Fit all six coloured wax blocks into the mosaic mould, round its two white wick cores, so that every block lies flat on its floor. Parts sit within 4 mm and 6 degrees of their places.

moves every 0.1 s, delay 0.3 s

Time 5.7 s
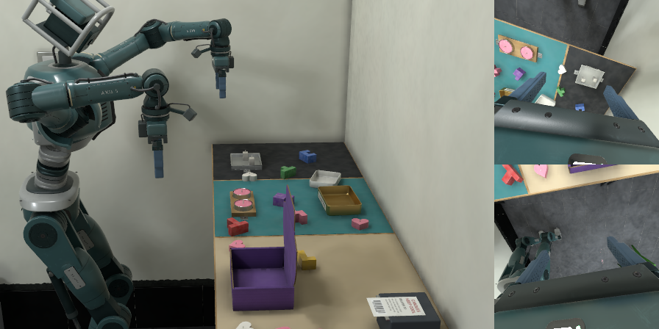C521 R450659664501600500515500401110e377613649 L481657834500600500485500599110e420615878

hold
B501499499
B503496497
B506492495
B510487492
B513483490
B516479487
B519476485
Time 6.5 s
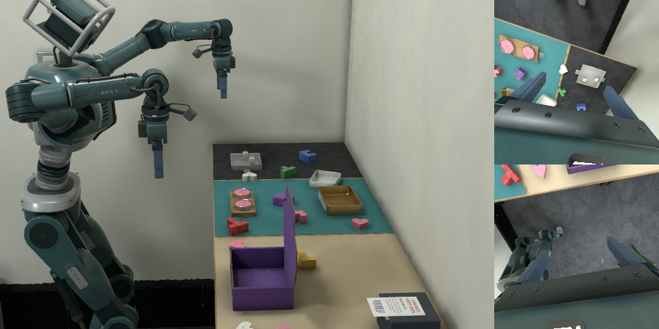C521 R450659662501600500515500401110e377613648 L482657832500600500486501599110e422615876

B521473482
B523470480
B525467479
B527464478
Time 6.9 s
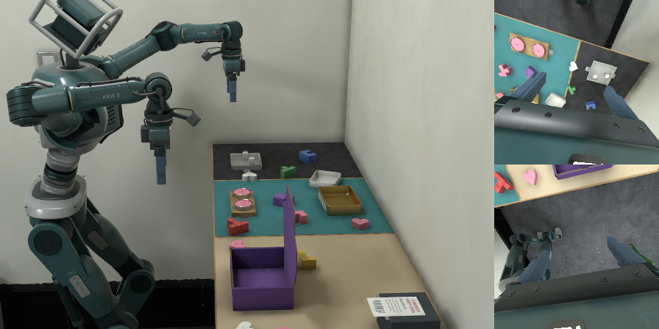C521 R454659651501600500511500401110e380613640 L492657820500600500489501599110e433615866

B529462476
B530461475
B530460475
B530460474
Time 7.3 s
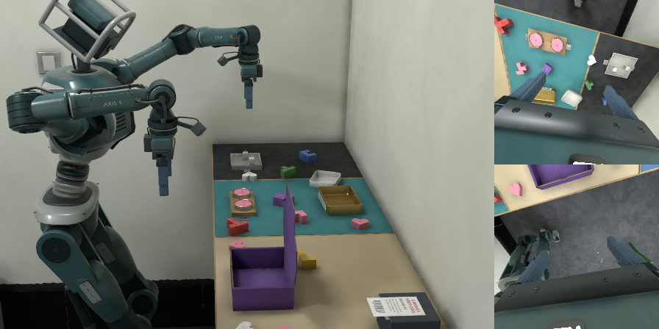C521 R458659634501600500505500400110e384613627 L507657800500600500495500600110e451615850

B531459474
B531460474
B530460475
B529462476
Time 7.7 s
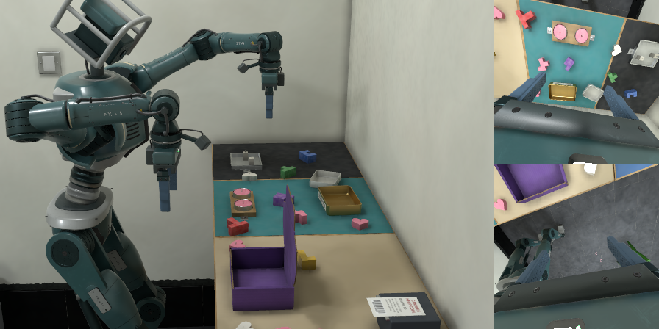C521 R462659612501600500498500400110e388613611 L523657775500600500502500600110e471615828

B528463477
B526465478
B524468479
B522471481
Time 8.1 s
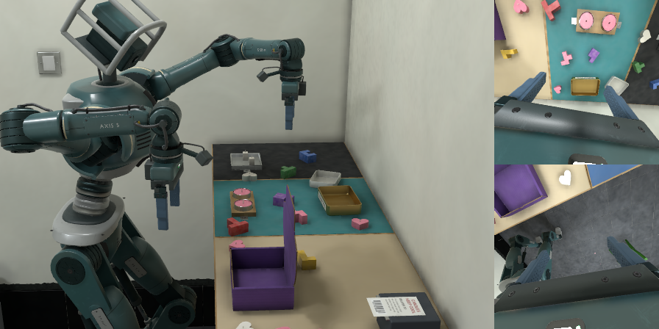C521 R465659590501600500490500400110e390613594 L537657748500600500510500600110e489615805

B520474483
B518477486
B515481488
B512485491
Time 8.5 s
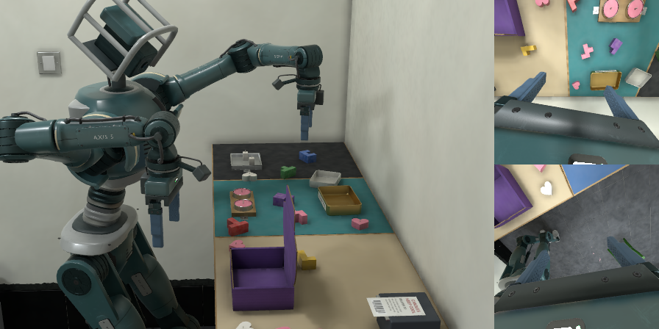C521 R466659572501600500484500401110e391613581 L547657725500600500516500599110e503615785

B508490493
B505494496
hold
hold
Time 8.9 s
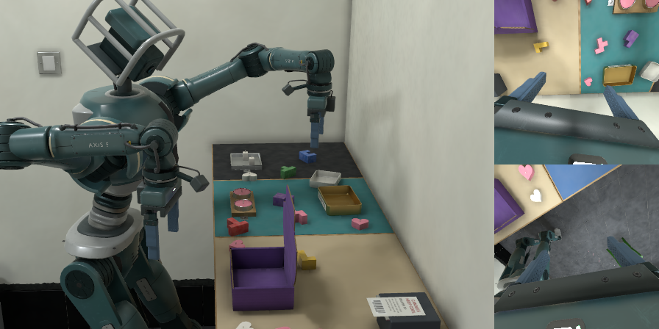C521 R466659561501600500481500402110e392613572 L553657711500600500519500598110e511615772

L500501499500500500497
L498508494500498502500
L496518486499496504493
L493530477499493507500
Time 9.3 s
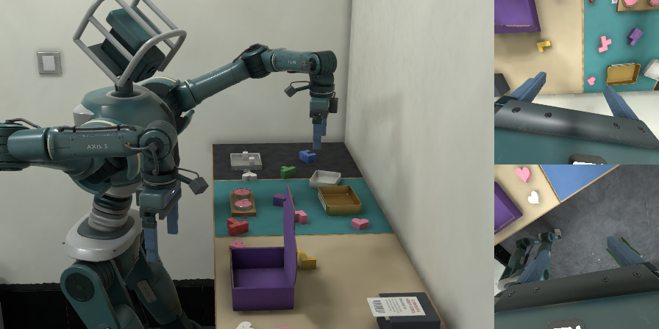C521 R466659559501600500480500402110e392613571 L554657708500600500520500598110e512615770

L491540471499491510492
L489547465499490512500
L489550462499489513492
L488551461500489513500
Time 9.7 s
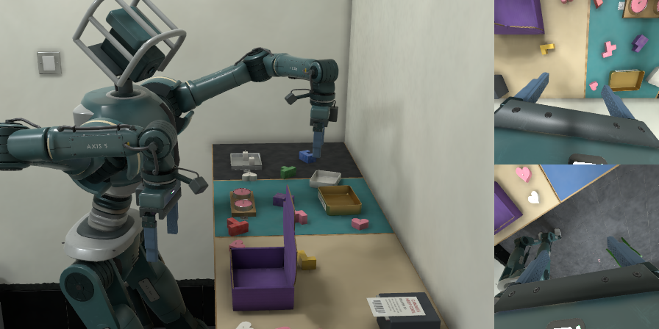C521 R466659559501600500480500402110e392613571 L552663703495600498515502599100e514618767

L488551461501489513492
L488552463501489512500e504531461
L489553466501490511500
L492551474501493508500
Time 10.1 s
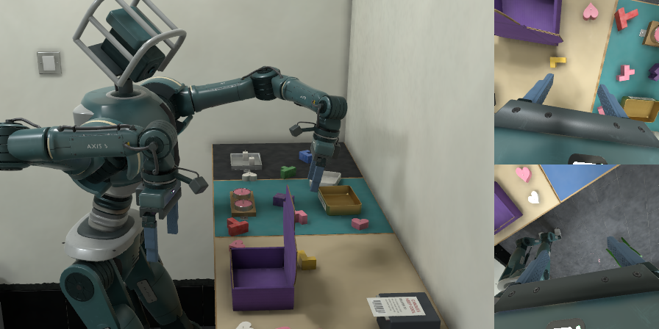C521 R466659559501600500480500402110e392613571 L548684688477597496499504600084e520629753

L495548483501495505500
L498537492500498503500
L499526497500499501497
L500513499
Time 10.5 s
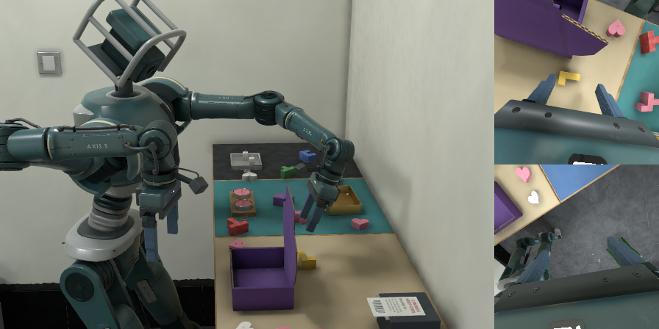C521 R466659559501600500480500402110e392613571 L544705674462592493485501599076e520643738

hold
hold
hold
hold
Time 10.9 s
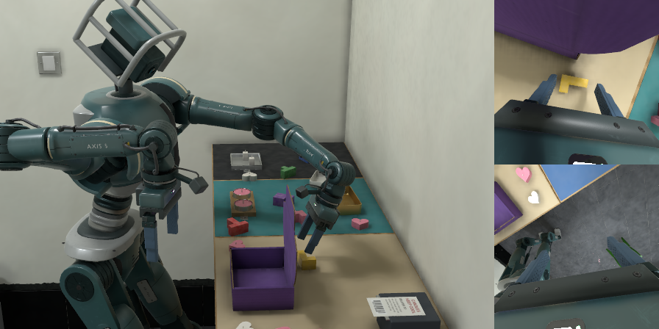C521 R466659559501600500480500402110e392613571 L543717672460591493482500598073e519651733

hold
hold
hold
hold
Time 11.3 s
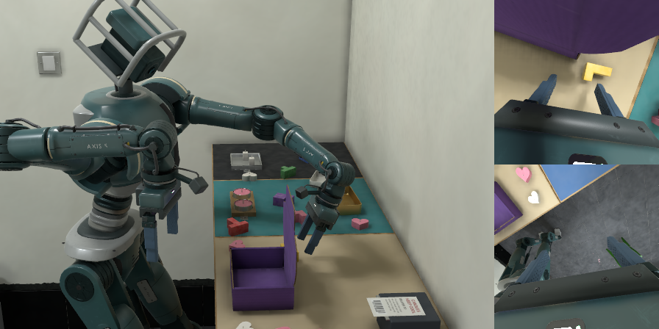C521 R466659559501600500480500402110e392613571 L543717672460591493482500598073e519651733

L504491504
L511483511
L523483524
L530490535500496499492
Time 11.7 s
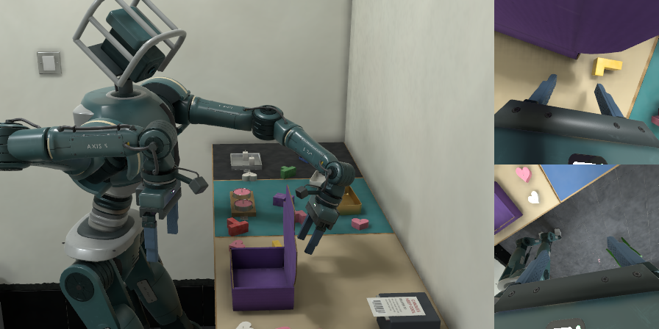C521 R466659559501600500480500402110e392613571 L543717672460591493482500598073e519651733

L521496535502484497500
L505499529505471494485
Re499500500 L489501519505462493500e501481558
L479501510503458493492
